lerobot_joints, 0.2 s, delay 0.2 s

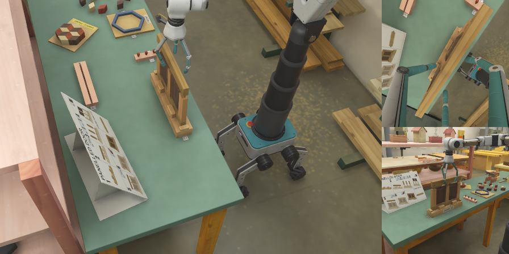R joints 88 24 -95 97 84 -85 -106, 594 -25 271, 4 -2 -100, -100 0 -4, 98, tips 0 -34 201, 57 33 201, -58 34 200. Torso joints 523. Base. Camera 1004 1028 1374, -26 -53 -80, -93 37 6
{"j1.pos": 87.6, "j2.pos": 23.9, "j3.pos": -94.6, "j4.pos": 97.4, "j5.pos": 84.3, "j6.pos": -85.3, "j7.pos": -105.7, "grip.pos": 56, "thumb_x.pos": 0.0, "thumb_y.pos": -33.7, "thumb_z.pos": 200.6, "index_x.pos": 57.0, "index_y.pos": 33.0, "index_z.pos": 200.6, "middle_x.pos": -57.7, "middle_y.pos": 33.8, "middle_z.pos": 199.8, "t1.pos": 522.7, "forward.pos": 0.0, "left.pos": 0.0, "turn_left.pos": 0.0}

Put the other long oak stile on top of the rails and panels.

{"j1.pos": 87.6, "j2.pos": 23.9, "j3.pos": -94.6, "j4.pos": 97.3, "j5.pos": 84.3, "j6.pos": -85.3, "j7.pos": -105.8, "grip.pos": 63, "thumb_x.pos": 0.0, "thumb_y.pos": -46.5, "thumb_z.pos": 199.5, "index_x.pos": 59.3, "index_y.pos": 34.4, "index_z.pos": 199.8, "middle_x.pos": -60.0, "middle_y.pos": 35.1, "middle_z.pos": 199.7, "t1.pos": 522.7, "forward.pos": 0.1, "left.pos": 0.1, "turn_left.pos": 0.0}
